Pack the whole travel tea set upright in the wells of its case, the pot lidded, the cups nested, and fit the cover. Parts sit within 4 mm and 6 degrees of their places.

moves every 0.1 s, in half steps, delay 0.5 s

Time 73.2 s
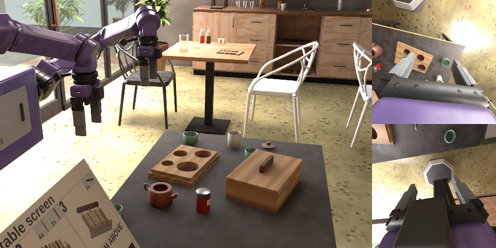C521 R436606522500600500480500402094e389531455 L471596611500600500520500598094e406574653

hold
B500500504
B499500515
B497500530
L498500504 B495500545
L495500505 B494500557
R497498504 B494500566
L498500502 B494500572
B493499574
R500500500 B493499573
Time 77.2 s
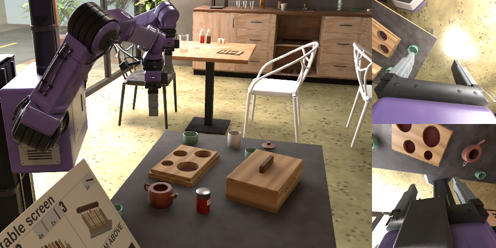C521 R478606560500600500507500400094e452531485 L488597656500600500493500600094e410574680

R500500502 B497500460
L500500502 B498500475
R502500504 L500500504
L498500506
hold
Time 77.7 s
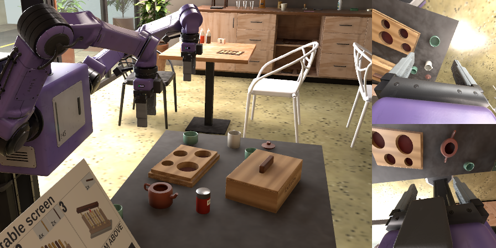C521 R475606537500600500482500402094e430531471 L508596627500600500518500598094e440574670

R500500502
hold
hold
hold
R503490478 L516518501500514500478
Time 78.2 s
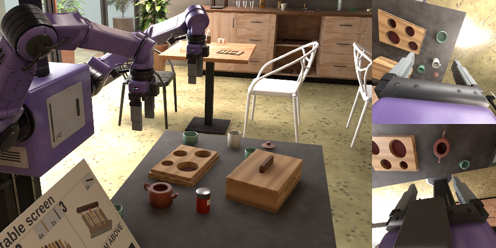C521 R473606532500600500475500403094e423531468 L512596620500600500524500597094e449574665

R508480452 L532540501500528500500
R513464416 L552564500500552500500
R517454394e466508429 L562574498500568500500
R520448379 L564576498500580500500
R520446375 L562574500500586498500
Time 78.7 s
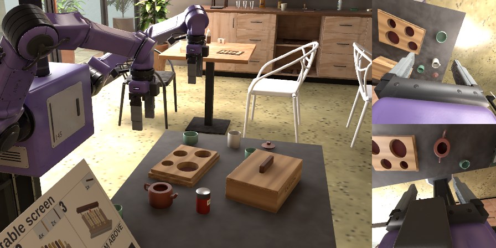C521 R473606532500600500476500403094e423531468 L512597621500600500525500597094e449574665

R520446373 L560570502500586498500
R518446375e464518443 L556568502500586498500
R518450383e472518449 L556566502500586498500
R517454392e477516459 L556566500498588498500
R515464414 L558568500498588498500
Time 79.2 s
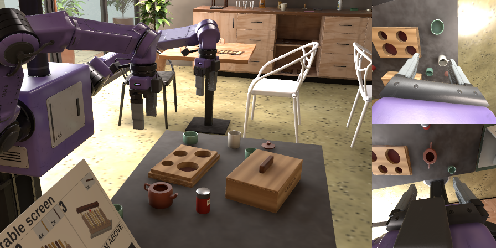C521 R477598513500600500476500403094e417532456 L524610621499600500563500577072e453574663

R510474438 L560572502498586498500
R505484466 L564576502500582498500
L564576502500574498500
L554564500500558498500
L540548499500540498500
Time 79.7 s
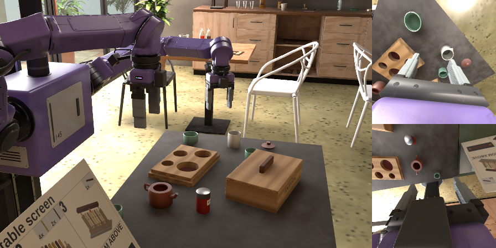C521 R481587488500600501476501403094e410536444 L536625621499600500597501523072e460574658

L524526499
R498500500 L510512500
hold
hold
hold
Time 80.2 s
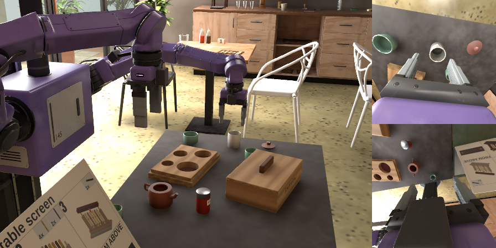C521 R482584482500600500476500403094e408537442 L549640621499600500595501469072e470576650

L500510500500512500500
L498522500500522500500
L498538500500524500500
L498546500500518500500
L498546500
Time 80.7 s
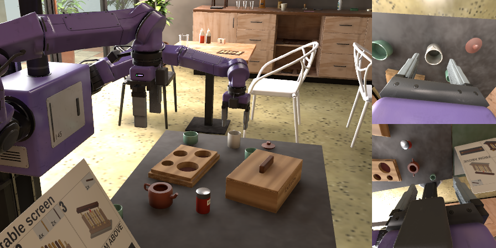C521 R482584482500600500476500403094e408537442 L551643621500600500593500463072e472577648

L500538500
L500524500
L500512500
hold
L500502500
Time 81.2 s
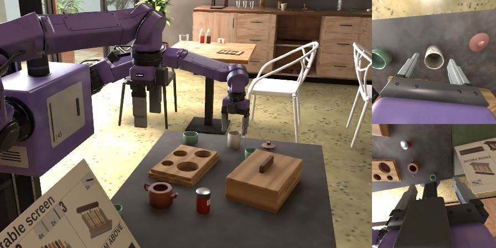C521 R482584482500600500476500403094e408537442 L551649621500600500588500452072e472579648

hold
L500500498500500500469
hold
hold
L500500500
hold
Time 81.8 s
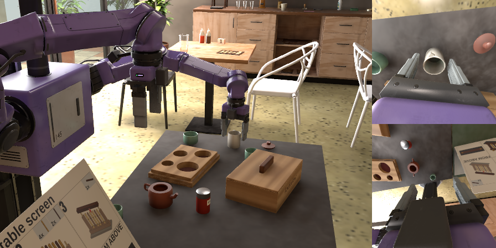C521 R482584482500600500476500403094e408537442 L551654621500600500587500451072e473581648

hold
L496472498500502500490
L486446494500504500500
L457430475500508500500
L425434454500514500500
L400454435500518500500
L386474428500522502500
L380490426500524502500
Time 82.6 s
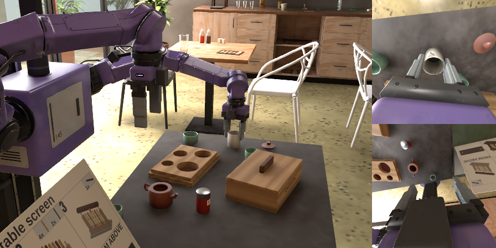C521 R482584482500600500476500403094e408537442 L551653621500600500587500451049e473581648

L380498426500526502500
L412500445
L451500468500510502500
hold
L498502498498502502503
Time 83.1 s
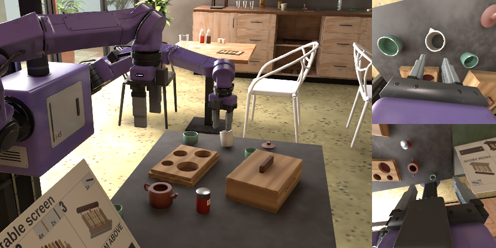C521 R482584482500600500476500403094e408537442 L535641611501600500582499443039e464577656

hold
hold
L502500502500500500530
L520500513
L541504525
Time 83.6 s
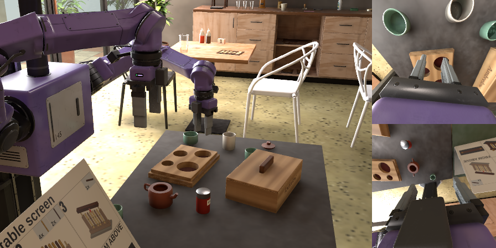C521 R482584481500600500476500403094e408537442 L519641601501600501575500433039e460577660

L571506542
L592508555
L600508559
L594508557
L575506544
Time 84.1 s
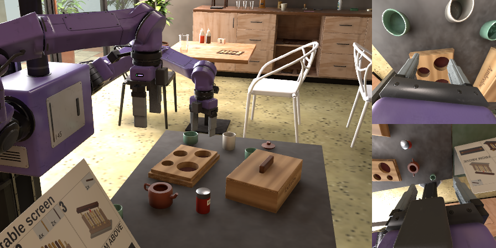C521 R482584482500600500476500403094e408537442 L520641602500600500574499433072e460578660

L553502532
L529500517
hold
L502500502
hold
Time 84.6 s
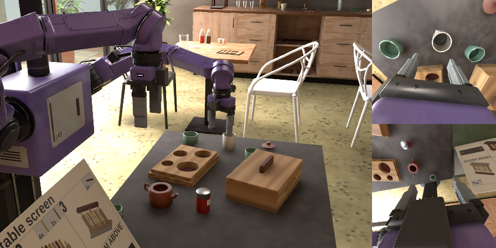C521 R482584482500600500476500403094e408537442 L538643613500600499574500433072e466576654

hold
L502524500
L502546500
L502560502
L502552502
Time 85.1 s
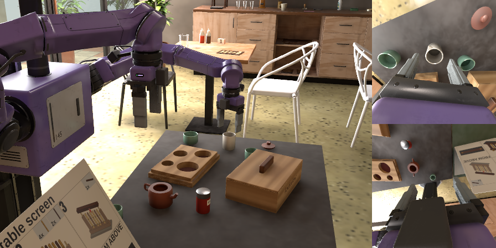C521 R482584482500600500476500403094e408537442 L545643617500600500574500433072e469576651

L500536500
hold
L500506498
L500502500
hold
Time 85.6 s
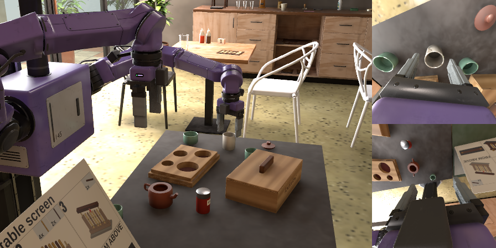C521 R482584482500600500476500403094e408537442 L545649617500600500574500433072e470578651

L500500500500500500469
hold
hold
hold
hold
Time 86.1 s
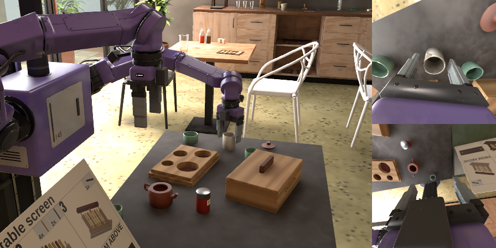C521 R482584482500600500476500403094e408537442 L545654617500600500574500433072e470580650

hold
L496476500500502500500
L490452496500504500500
L465434479500510500500
L435434460500514500500
L410450445500520502500
L396468437500524502500
L392486433500528502500
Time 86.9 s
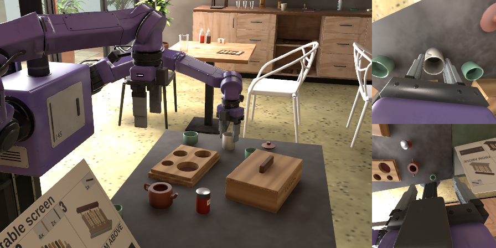C521 R482584482500600500476500403094e408537442 L545653617500600500574500433050e470580651

L390494431500528502500
L388498430500528502500
L388500432500526502500
L394504437500524502500
L408510443500520502500
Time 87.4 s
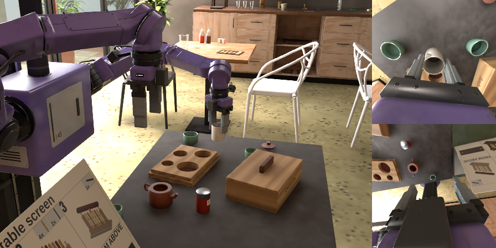C521 R482584482500600500476500403094e408537442 L532641609501600500566499425050e463576656

L431518458
L457524473500508502500
L478518487
L492510494498502500500
hold
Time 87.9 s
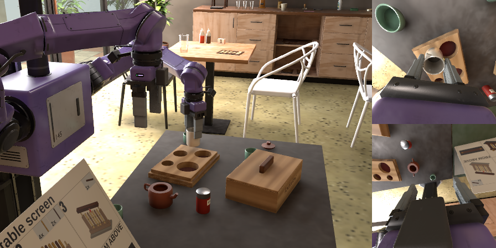C521 R482584482500600500476500403094e408537442 L509641594501600500550500413050e458577661

hold
hold
L500514500
L500528500
L500540500500498500500
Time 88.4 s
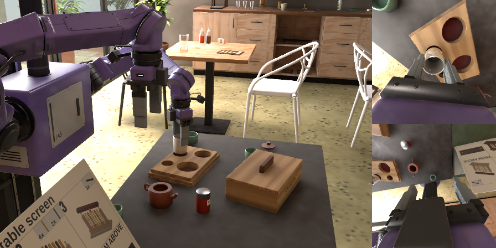C521 R482584482500600500476500403094e408537442 L499644588500600500544500410050e459577660

L500538500
L500526500
L500512500
hold
hold
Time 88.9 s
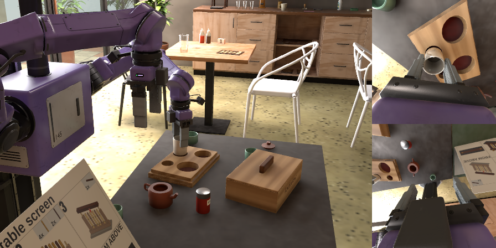C521 R482584482500600500476500403094e408537442 L499647588500600500544500410050e459578660

hold
L500500500500500500513
hold
hold
hold
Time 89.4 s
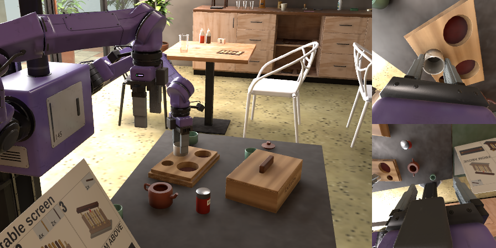C521 R482584482500600500476500403094e408537442 L499652588500600500545500411050e460579660

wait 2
L500472500
L500444494500504500500
L507422466500514500500
L512424432502524500500
L521444397502536500500
L526470377500544500500
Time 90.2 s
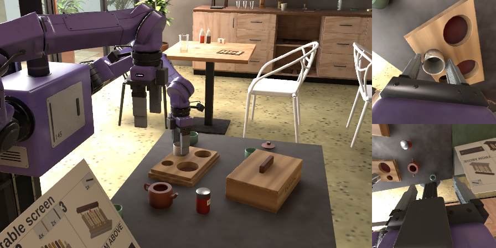C521 R482584482500600500476500403094e408537442 L499652588500600500545500411063e460579660

L528492365500550502500e578470386
L528504363498554500500
L526510361498558500500
L526510361498558500500
L528510361498558500500
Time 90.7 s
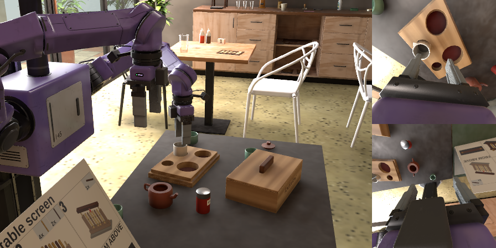C521 R482584482500600500476500403094e408537442 L502638576500600501531501405063e465571653

L528510363498558500500
L528512363498556500500
L528510365496552498500
L526510371496544498500
L526508383498536498500
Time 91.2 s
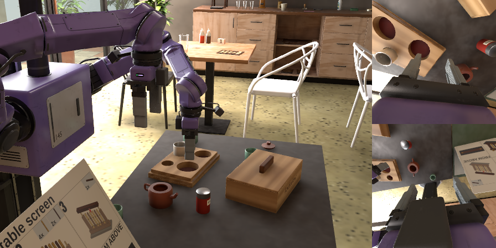C521 R482584482500600500476500403094e408537442 L508638546500600501490501401063e481566626

L519508409498524498500
L514506434498516498500
L509502464
hold
hold
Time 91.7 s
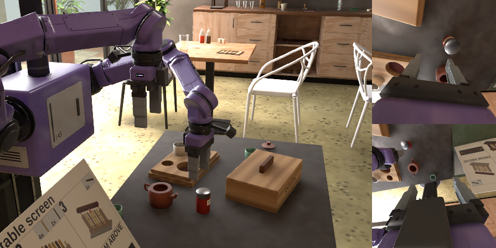C521 R482584481500600500476500403094e408537442 L514640517499600501453500412063e486569597

hold
hold
L502504502500512500500
L500510502500524500500
L500516502500534500500
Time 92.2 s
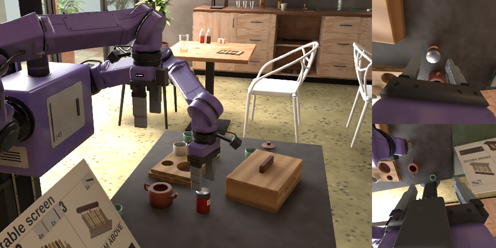C521 R482584482500600500476500403094e408537442 L517641506500600500445500417063e484573582

L500522500500534500500
L500532500500528500500
L500540500500520500500
L500542500500512500500
L500536502
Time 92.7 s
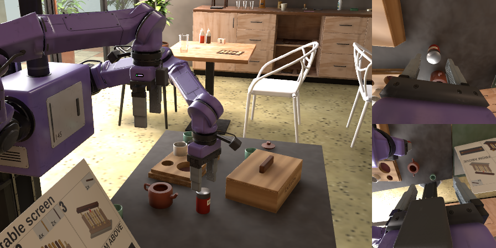C521 R482584482500600500476500403094e408537442 L517642507500600500438500422063e484573583

L500526502
L500516500
L500506500
hold
hold
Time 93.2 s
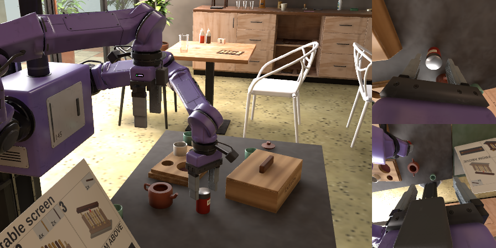C521 R482584481500600500476500403094e408537442 L517650506500600500425500433063e485577582

L500500500500500500469
hold
hold
hold
hold
hold
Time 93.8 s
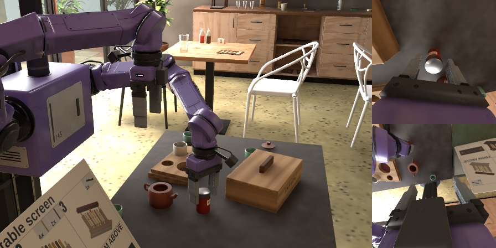C521 R482584481500600500476500403094e408537442 L517652507500600500425500434063e485579582

L498476506500500500490
L493454516
L479440545
L464444579
L453458605
L448472616
L446482620
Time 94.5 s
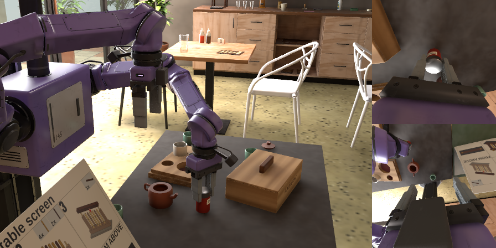C521 R482584481500600500476500403094e408537442 L517651507500600500425500434039e485578582

L444484620
L444486620
L444486622
L444488622
L444490620
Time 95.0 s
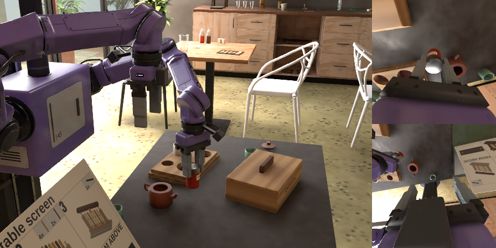C521 R482584482500600500476500403094e408537442 L509641525501600499425500434039e486569602

L448502612
L455514599
L468528569
L481532539
L492526516
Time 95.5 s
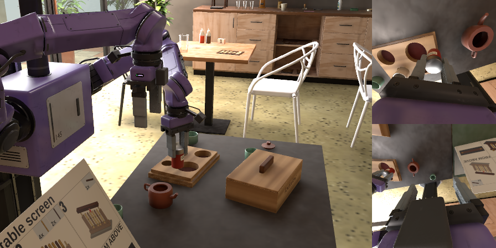C521 R482584482500600500476500403094e408537442 L497638551501600499425500434039e479565629

hold
hold
hold
hold
L500514500
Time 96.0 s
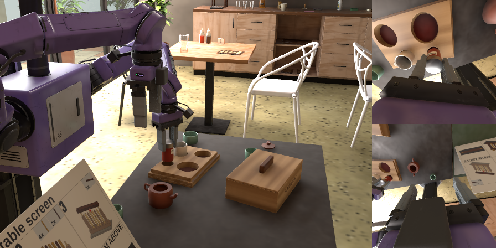C521 R482584482500600500476500403094e408537442 L489642568500600500425500434039e470569647

L500530500
L500540500
L500538502
L500526500
hold
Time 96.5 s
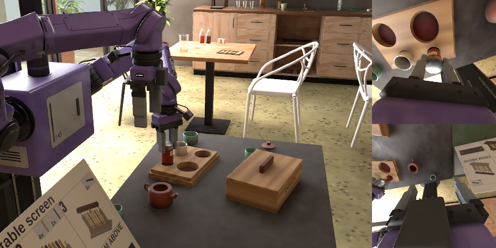C521 R482584482500600500476500403094e408537442 L489643568500600500425500434039e470569647

hold
hold
L500500500500500500514
hold
hold
